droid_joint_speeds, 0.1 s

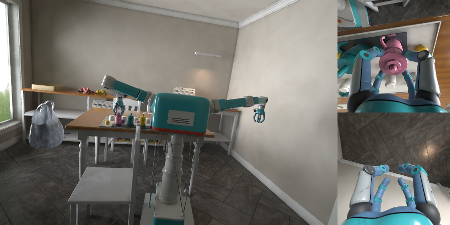R joints 67 98 -77 35 110 -93 -28, 306 -802 193, -1 1 -100, 95 -32 -1, 31, tips 0 -22 123, 22 0 123, 0 22 123, -22 0 123. L joints 89 127 -102 122 -80 72 145, 261 551 124, 1 0 -100, -71 70 0, 52, tips 0 32 123, 33 0 122, 0 -34 122, -33 0 123. Torso joints 357. Base. Camera -1401 133 509, 98 -3 -19, -1 -99 12

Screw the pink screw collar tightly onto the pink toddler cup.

[0.00, 0.01, 0.00, 0.03, 0.00, 0.00, 0.02, 0.75, 0.000, 0.000, 0.000, 0.000, 0.000, 0.000, 0.000, 0.000, 0.000, 0.000, 0.000, 0.000, -0.03, -0.02, -0.04, -0.01, -0.02, -0.07, 0.00, 0.70, 0.000, 0.000, 0.000, 0.000, 0.000, 0.000, 0.000, 0.000, 0.000, 0.000, 0.000, 0.000, 0.000, 0.000, 0.000, 0.00]
